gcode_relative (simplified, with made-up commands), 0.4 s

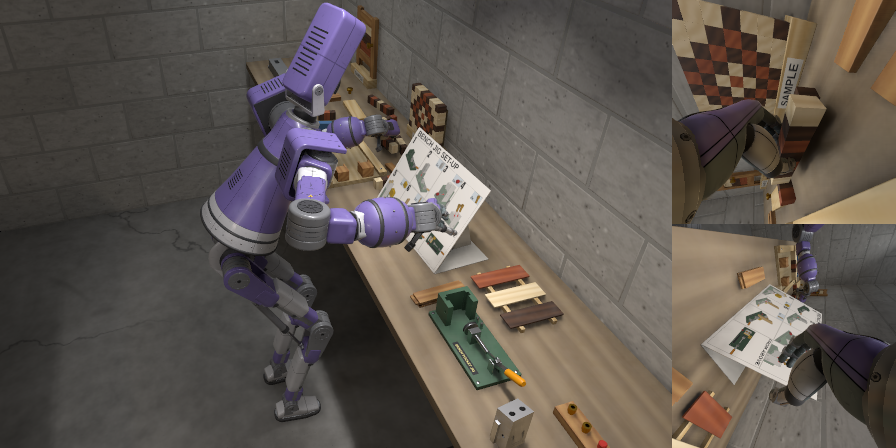R 389 -372 1025, 79 0 -62, -1 100 0, 44, tips 15 17 125, 24 76 125, 6 76 125, -10 40 66. L 541 422 874, 0 73 -68, -99 -7 -8, 22, tips 15 -28 124, 24 -64 125, 6 -66 124, -10 -41 61. Base. Camera -312 -1477 1966, 26 76 -59, 95 -32 0

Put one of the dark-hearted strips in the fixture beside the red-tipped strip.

T1 G91 G1 X0.0 Y0.0 Z0.0 A0.0 B0.0 C0.0 S44.0
T2 G91 G1 X-7.7 Y0.8 Z33.2 A-0.5 B0.2 C-11.7 S6.7
T2 M100 (ring) 0.0 -1.0 -1.7
